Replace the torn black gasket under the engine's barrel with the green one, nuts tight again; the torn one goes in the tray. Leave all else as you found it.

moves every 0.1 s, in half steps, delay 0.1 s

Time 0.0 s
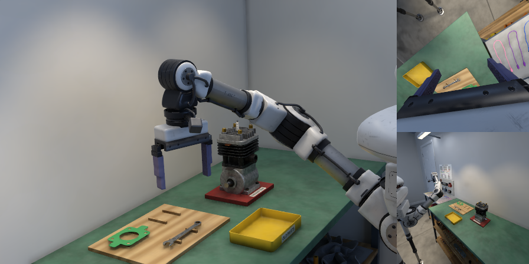C514 R488596523500600501419501441110e553579569

hold
R500496500
R500488500e500488500
R500476500e500474500
R500464500e500462500
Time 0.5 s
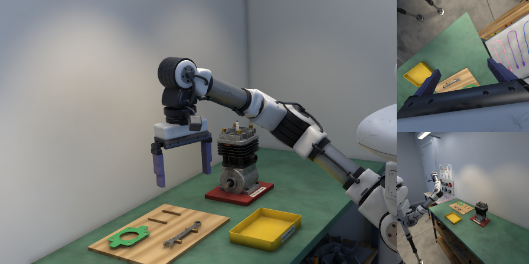C514 R488593523500600500419501441110e553576569

R500454500e500458498
R500446500e499454494
R500452500e500456496
R500458500e500458500
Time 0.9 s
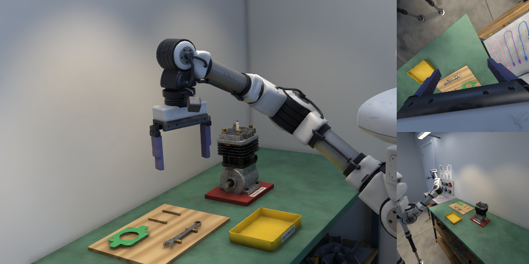C514 R488583523500600501419501441110e553567568

R500460500e500458502
R500458500e500458502
R500458500e500458500
R500460500e500460500
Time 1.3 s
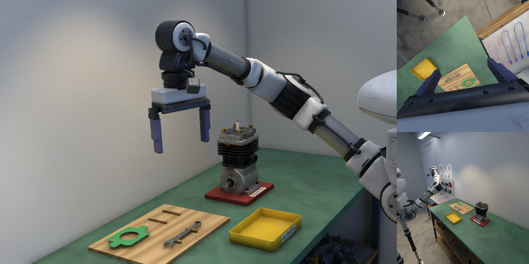C514 R488574523500600500419501441110e553558568

R500460500e500460500
R500460500e500458500
R500460500e500458500
R500460500e500460502
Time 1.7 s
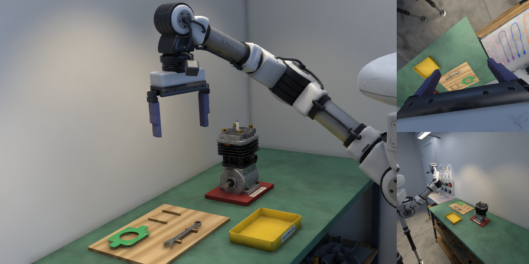C514 R488565523500600501419501441110e553549568

R500458500e500458500
R500458500e500458500
R500460500e500458500
R500464500e500462504
